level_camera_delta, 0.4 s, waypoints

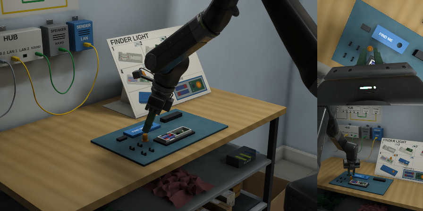R -34 546 1314, -34 94 6, 19 0 98, 21. Camera 602, 0 34 94, 100 0 0

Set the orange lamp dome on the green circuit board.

R493520501501500500505
